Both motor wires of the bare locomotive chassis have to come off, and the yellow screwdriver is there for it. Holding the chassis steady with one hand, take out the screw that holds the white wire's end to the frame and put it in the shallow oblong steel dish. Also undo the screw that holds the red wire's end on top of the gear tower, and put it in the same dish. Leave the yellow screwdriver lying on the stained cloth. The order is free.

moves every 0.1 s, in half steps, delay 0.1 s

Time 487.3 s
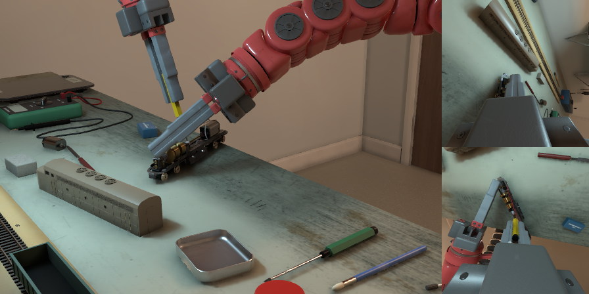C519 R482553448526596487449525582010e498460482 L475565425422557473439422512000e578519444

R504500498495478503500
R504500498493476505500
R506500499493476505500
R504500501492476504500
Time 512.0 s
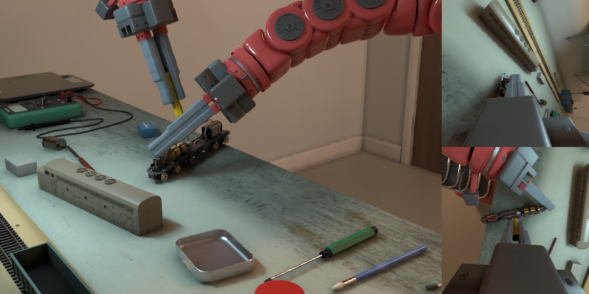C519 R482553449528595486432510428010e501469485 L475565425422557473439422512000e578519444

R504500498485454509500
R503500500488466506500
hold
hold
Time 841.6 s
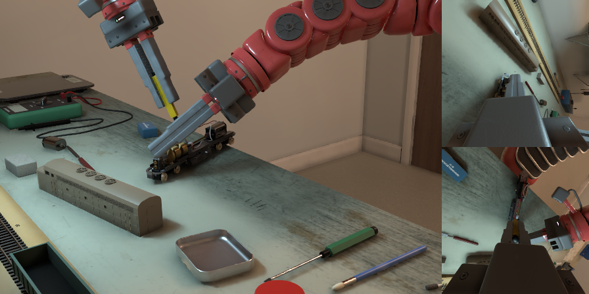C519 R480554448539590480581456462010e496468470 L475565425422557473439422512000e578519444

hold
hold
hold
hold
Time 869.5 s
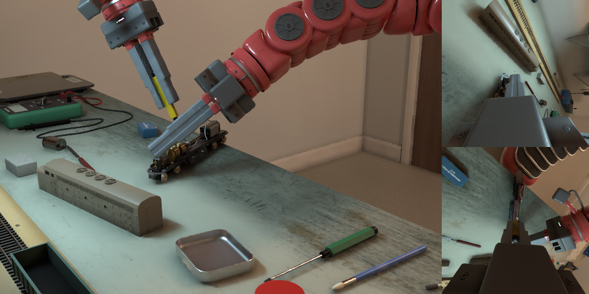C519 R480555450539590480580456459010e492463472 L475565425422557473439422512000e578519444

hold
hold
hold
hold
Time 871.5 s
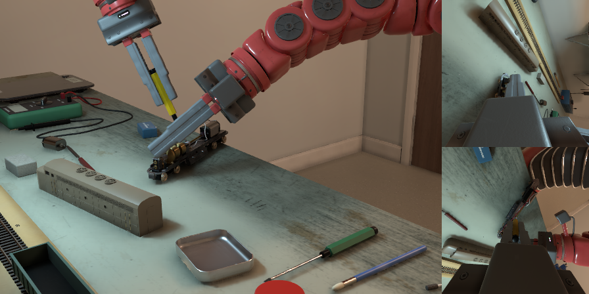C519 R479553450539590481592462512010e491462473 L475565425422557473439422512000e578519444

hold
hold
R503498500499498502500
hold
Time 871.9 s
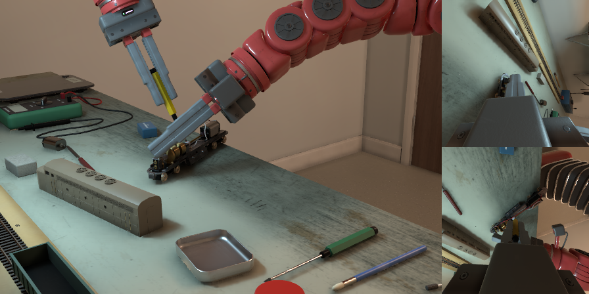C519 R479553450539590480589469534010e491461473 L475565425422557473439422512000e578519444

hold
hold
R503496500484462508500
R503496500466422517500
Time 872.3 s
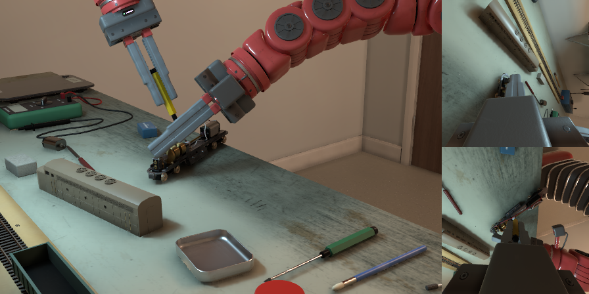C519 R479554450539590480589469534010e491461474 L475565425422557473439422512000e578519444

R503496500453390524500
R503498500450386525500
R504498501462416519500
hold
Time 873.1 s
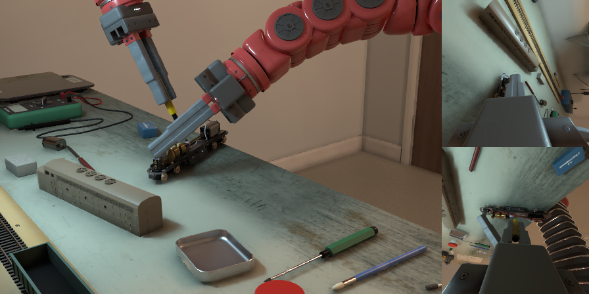C519 R479553450539590480546500589010e490460475 L475565425422557473439422512000e578519444

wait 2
Re507510491
Re508514486
Re514518483
Re514520486
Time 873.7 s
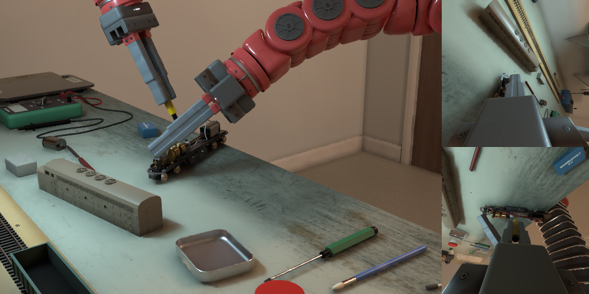C519 R479553450539590480546500589010e490461474 L475565425422557473439422512000e578519444

R503498500e517526485
Re520532488
Re521540489
Re525546494
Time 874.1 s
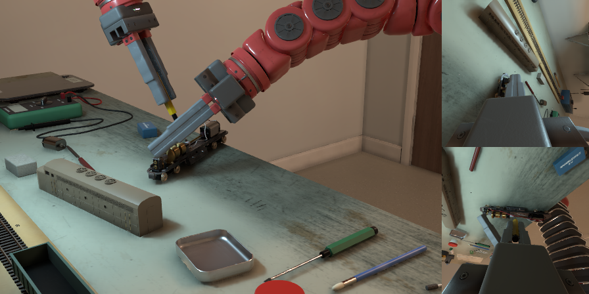C519 R479553450539590480546500589010e493463472 L475565425422557473439422512000e578519444

Re523546500
R503496502e518548509
Re512548514
R503498502e510544520
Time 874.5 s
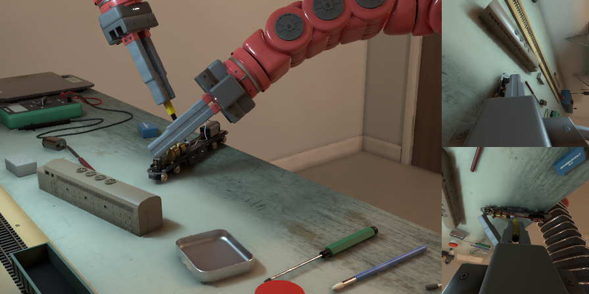C519 R479553450539590480546499589010e496470471 L475565425422557473439422512000e578519444

R507500501e507540521
R508500499495502503500e516540522
R512500504489502507500e528538529
R513498510485502513500
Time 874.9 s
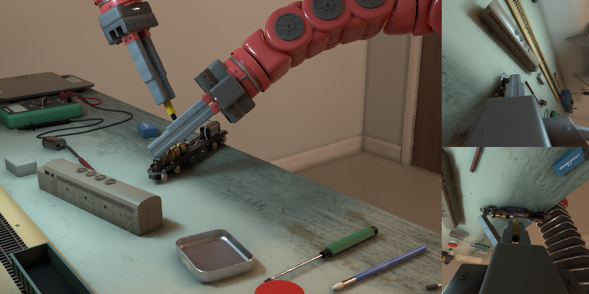C519 R479553450539590480546500589010e499477475 L475565425422557473439422512000e578519444

R512496514482500516500
R512494514481500521500
R518496516478500521500
R520500516477500520500
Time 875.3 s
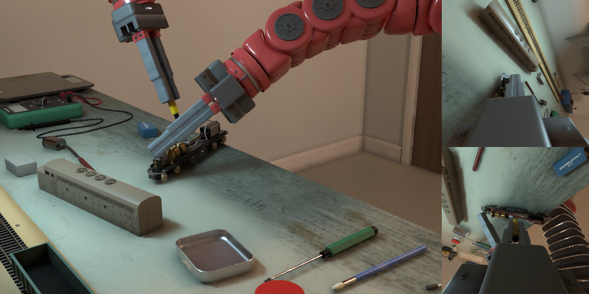C519 R480553452530591472546512588010e506485485 L475565425422557473439422512000e578519444

R522500514476500521500
R520500513476502521500
R519498512477502520500
R519500512479502517500
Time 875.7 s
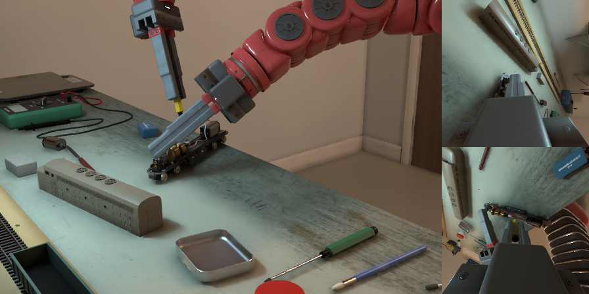C519 R483554454519590461543528585010e515493501 L475565425422557473439422512000e578519444

R514500511480502515500e537520557
R511500506487500510500e526512538 Le497500498
hold
hold
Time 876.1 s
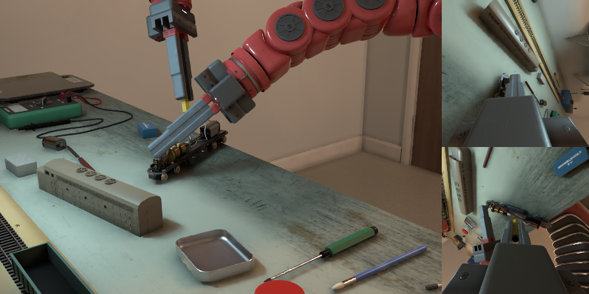C519 R485555456511587451541541582010e522497512 L475565425422557473439422512000e578520444

hold
L503500500
hold
R501498498
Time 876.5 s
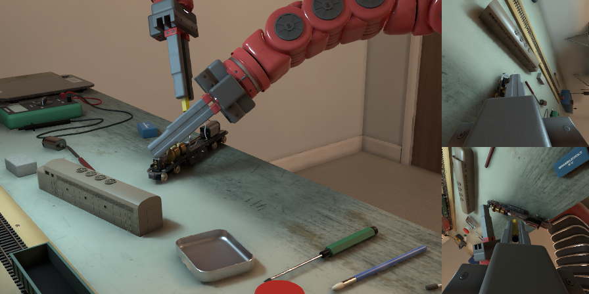C519 R485554456510586450541542581010e523497513 L475565425422557473439422512000e578519444

R500498497
R499498494
R498500493
R498500493
R499500494
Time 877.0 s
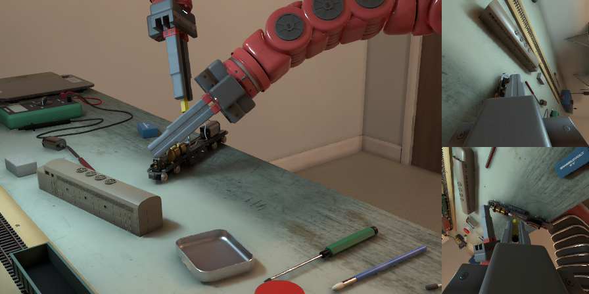C519 R485554456510586450541542581010e522497512 L475565425422557473439422512000e578519444

hold
hold
hold
R503498500
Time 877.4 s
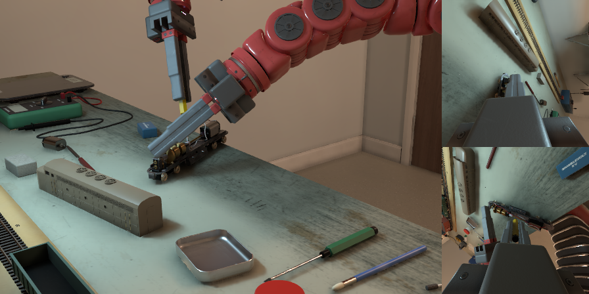C519 R484555455510586450541542581010e522497511 L475565425422557473439422512000e578519444

hold
R503500500
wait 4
R503498500
hold
hold
R503500500
hold
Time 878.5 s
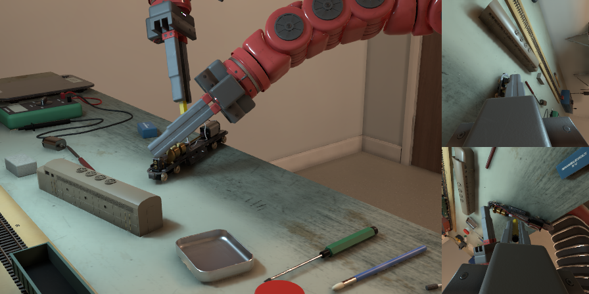C519 R484555455510586450541542581010e522498511 L475565425422557473439422512000e578519444

hold
hold
R503500500
hold
hold
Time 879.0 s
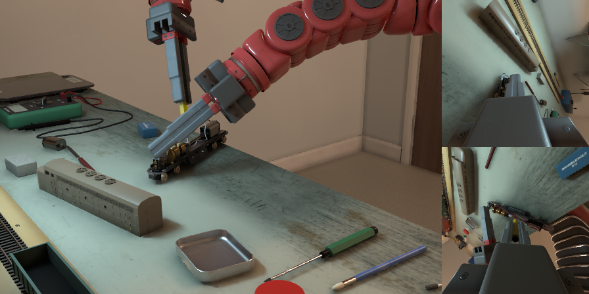C519 R485556455510586450541542581010e522498511 L475565425422557473439422512000e578519444

hold
hold
hold
R503500500
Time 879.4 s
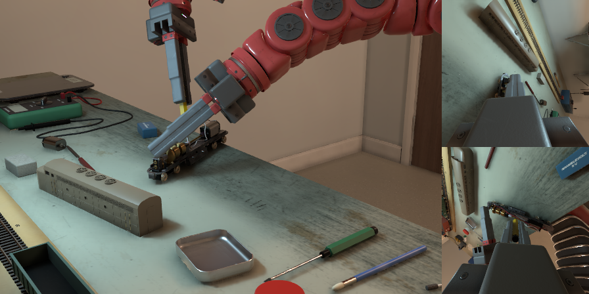C519 R485556455510586450541542581010e522498511 L475565425422557473439422512000e578519444

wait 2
R501498498
R501496498
R503494500
hold
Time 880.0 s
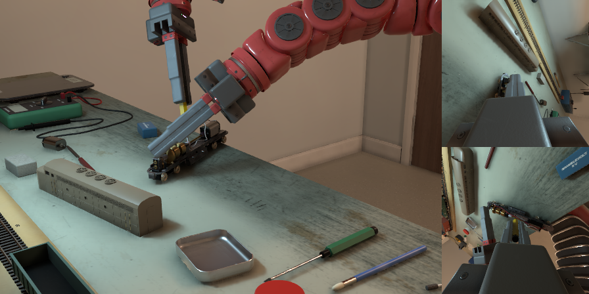C519 R484556455510586450541542581010e522498511 L475565425422557473439422512000e578519444

hold
R503496500
hold
hold
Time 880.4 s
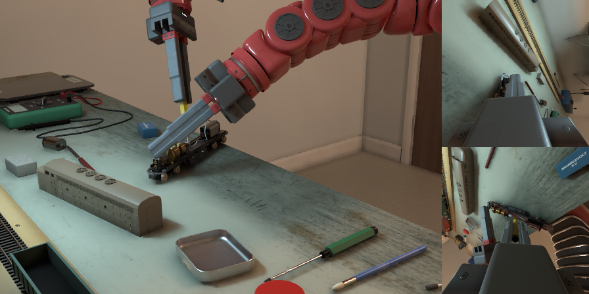C519 R485555455510586450541542581010e522498511 L475565425422557473439422512000e578519444

hold
R504496501
R507496501
hold
R507498501
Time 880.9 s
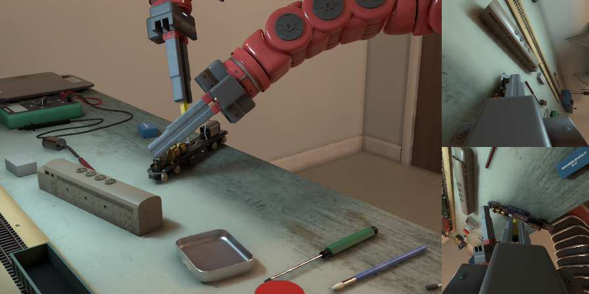C519 R485555455510586450541542581010e522498512 L475565425422557473439422512000e578519444

R506498499
hold
hold
R503498500
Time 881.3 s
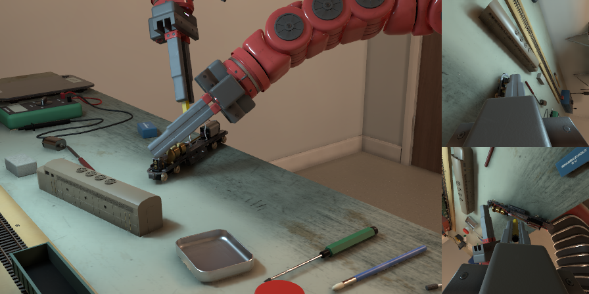C519 R486555455510586450541542581010e523498512 L475565425422557473439422512000e578519444

R503500500
R504500498
R504500498
hold
hold
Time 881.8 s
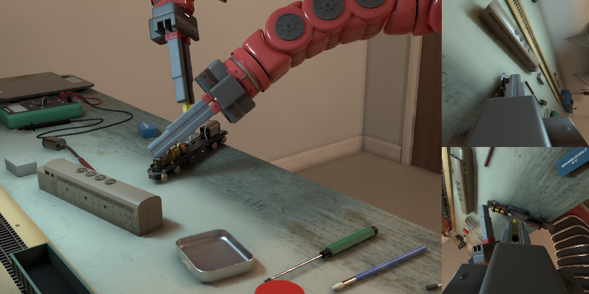C519 R486555455510586450541542581010e523498512 L475565425422557473439422512000e578519444

R503498500
hold
R501500498
R502498497
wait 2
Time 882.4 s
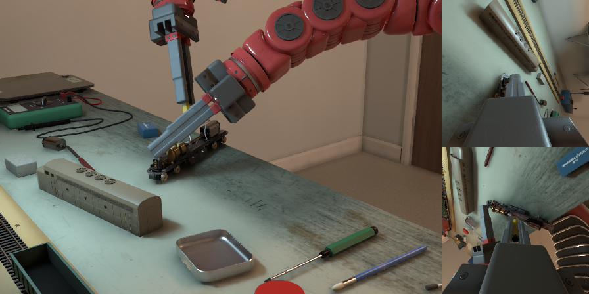C519 R486556455510586450541542581010e523498512 L475565425422557473439422512000e578519444

hold
R501498498
hold
hold
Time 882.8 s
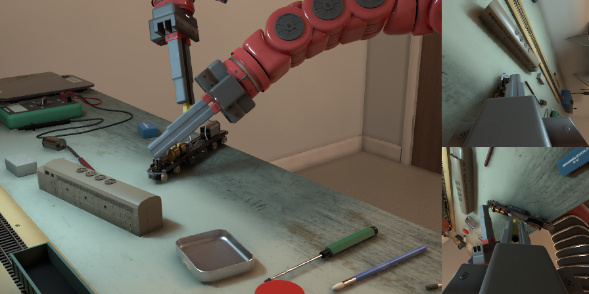C519 R486556455510586450541542581010e523498512 L475565425422557473439422512000e578519444

R501496498
hold
hold
R502498497
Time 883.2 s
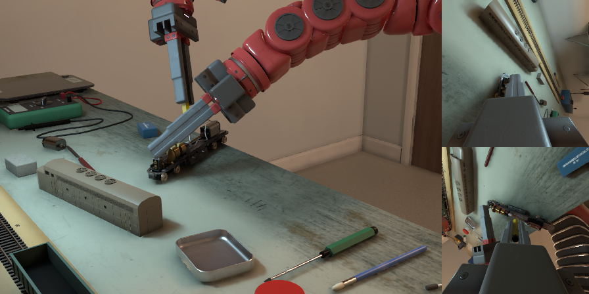C519 R485556455510586450541542581010e523498511 L475565425422557473439422512000e578519444

hold
hold
R501496496
hold
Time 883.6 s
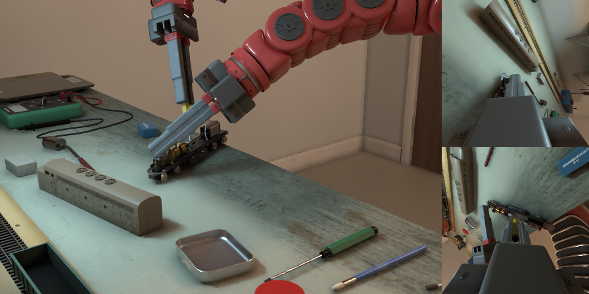C519 R486556455510586451541542581010e522498511 L475565425422557473439422512000e578519444

hold
hold
hold
hold
R501494496
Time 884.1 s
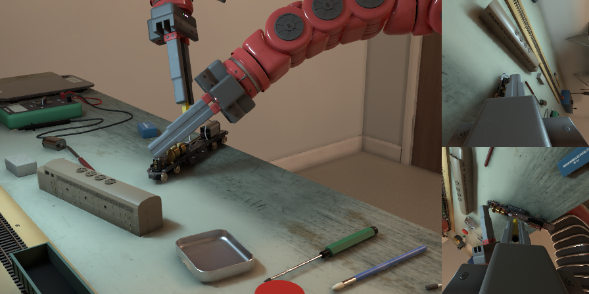C519 R485556454511587451541541582010e522498511 L475565425422557473439422512000e578519444

hold
hold
hold
hold
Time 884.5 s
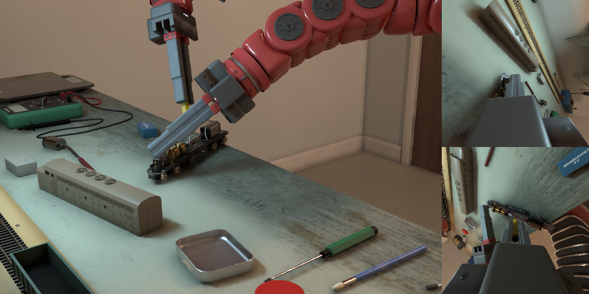C519 R485555454511587451541541582010e522498511 L475565425422557473439422512000e578519444

hold
hold
hold
hold
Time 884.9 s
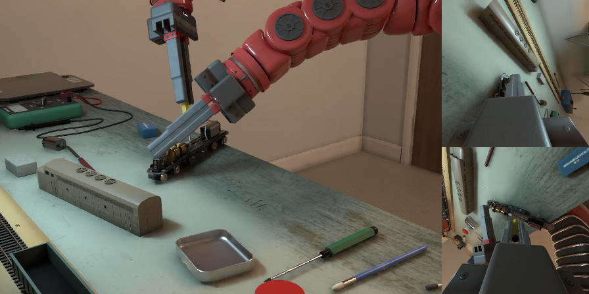C519 R485555454511587451541541582010e522498511 L475565425422557473439422512000e578519444

hold
R501494498
hold
hold
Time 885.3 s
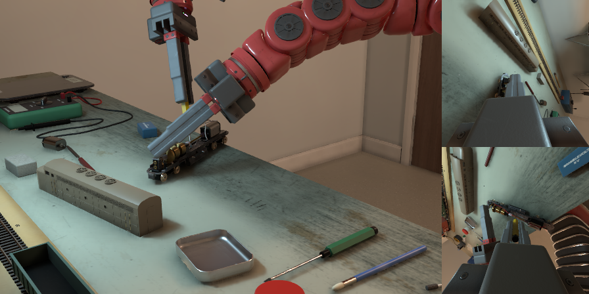C519 R485555454511587451541541582010e522498511 L475565425422557473439422512000e578519444

hold
hold
hold
R502496497
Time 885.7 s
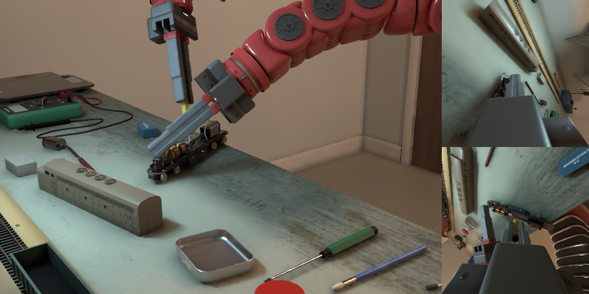C519 R485555454511587451541541582010e522498511 L475565425422557473439422512000e578519444

hold
hold
hold
hold
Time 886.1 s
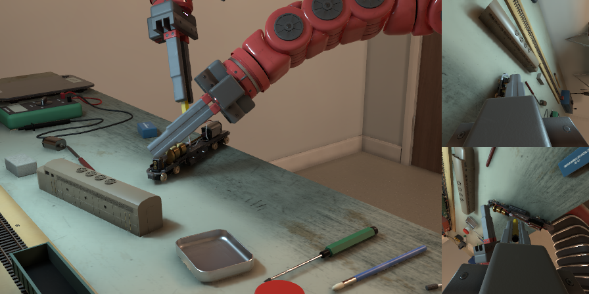C519 R485555454510586450541542581010e522498511 L475565425422557473439422512000e578519444

hold
hold
hold
hold
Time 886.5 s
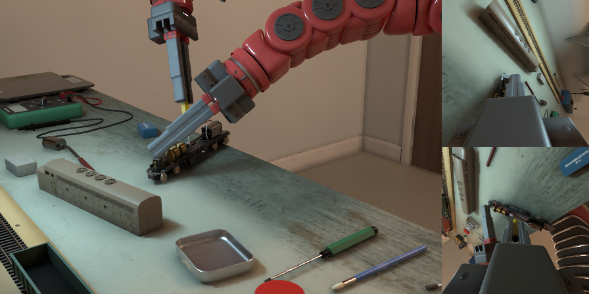C519 R485555454510586450541542581010e522498511 L475565425422557473439422512000e578519444

hold
hold
hold
R502496501
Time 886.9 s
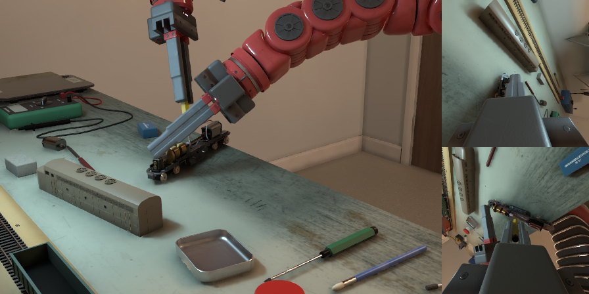C519 R485555454510586450541542581010e522498511 L475565425422557473439422512000e578519444

R500496503
R499494504
R499494504
R500492503
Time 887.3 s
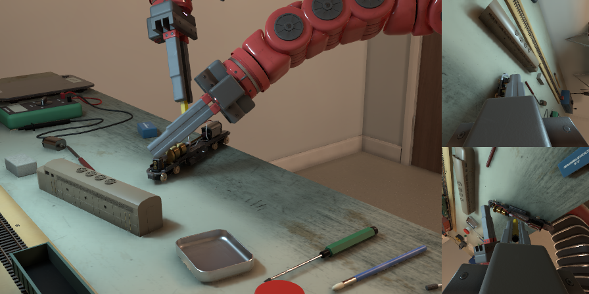C519 R485555455510586450541542581010e522498511 L475565425422557473439422512000e578519444

hold
R502494501
hold
hold
hold
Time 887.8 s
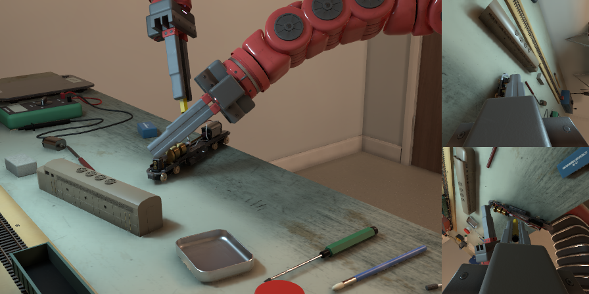C519 R485554455510586450541542581010e522497511 L475565425422557473439422512000e578519444

R501496498504500498500
R497496495509500492500
R496494492514500488500
R491494488518498484500
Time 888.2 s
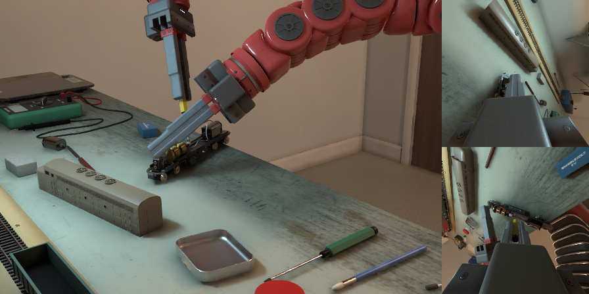C519 R484554455513587452542539582010e521497510 L475565425422557473439422512000e578519444

R490492487522498482500
R491494488523498480500
R491492485525500481500
R492494484526498480500
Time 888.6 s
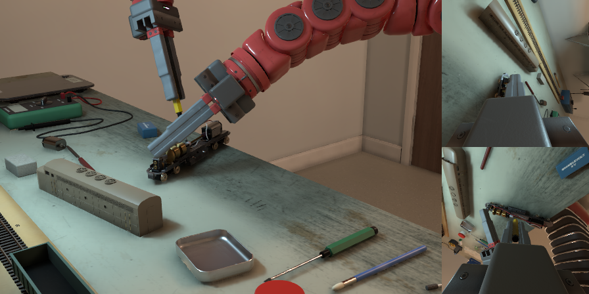C519 R482554453522590462544525586010e514491499 L475565425422557473439422512000e578519444

R491496485524500479500
R494498485523498480500e448434388
R500498487521498483500e450438408
R500496490518496486500e455442431
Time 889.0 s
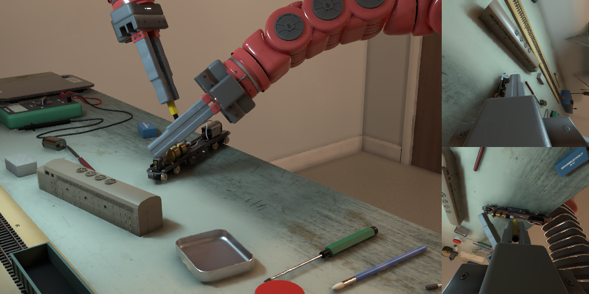C519 R480554451533591474547508588010e506483481 L475565425422557473439422512000e578519444

R500494497513496493500e468460460
hold
hold
R504496501
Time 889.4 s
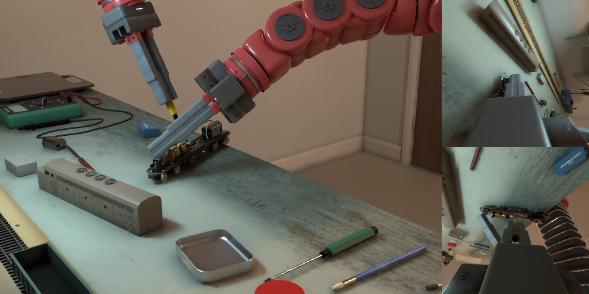C519 R480553450538590481545500589010e500476473 L475565425422557473439422512000e578519444

hold
hold
hold
R504498498516538492500
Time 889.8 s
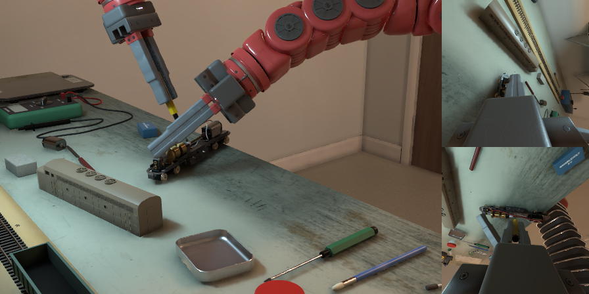C519 R480553450538591481545500589010e500475473 L475565425422557473439422512000e578519444

R504498498532578485500
R502496497546608477500
R502494497550616475500
R502496501550620475500
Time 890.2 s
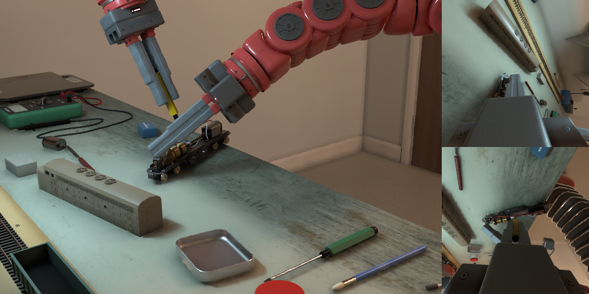C519 R480554450538590481576481562010e498469470 L475565425422557473439422512000e578519444

R502496501551620477500
R503496502551622474500
R501496498549616477500
R500498500536584483500
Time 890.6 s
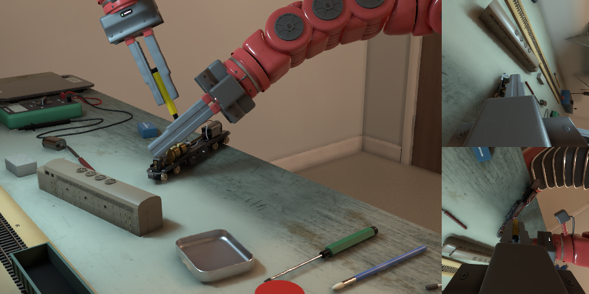C519 R480553450538590481592460494010e495464470 L475565425422557473439422512000e578519444

hold
R502498501508518496500
hold
hold
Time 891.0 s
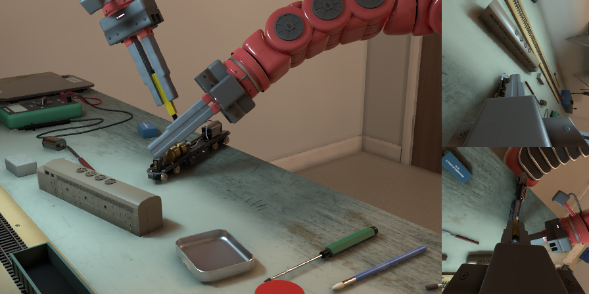C519 R480553450538591481583458464010e495464470 L475565425422557473439422512000e578519444

hold
R504500495
R503502492
R503506492
hold
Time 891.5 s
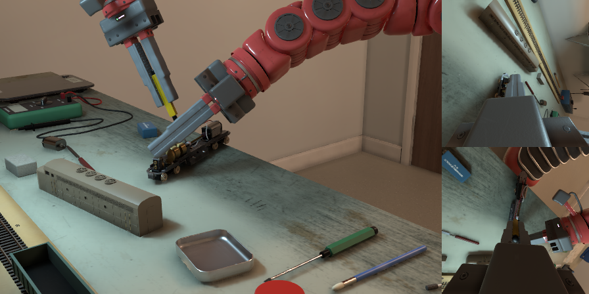C519 R480554449538591481583458464010e495465470 L475565425422557473439422512000e578519444

R502504497
R503502500
hold
R504500501
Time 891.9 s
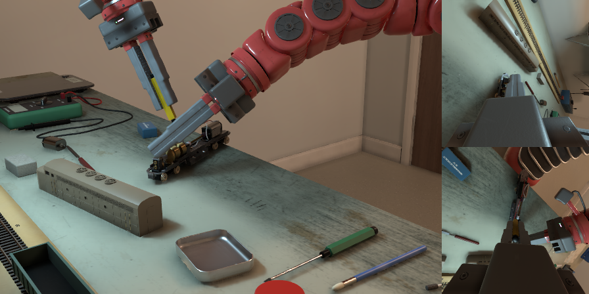C519 R479555448538591481583458464010e495467470 L475565425422557473439422512000e578519444

hold
hold
R506496502
R506492502
R508490503
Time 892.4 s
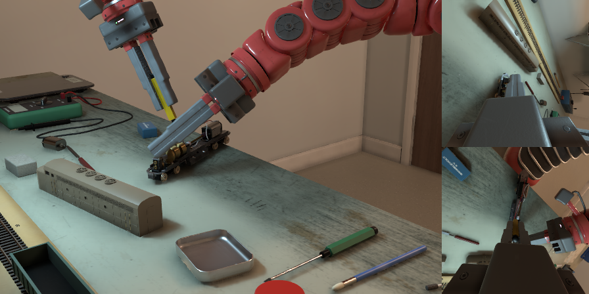C519 R479555449538590481583457464010e495467470 L475565425422557473439422512000e578519444

R508490503
R508492503
R507494501
hold
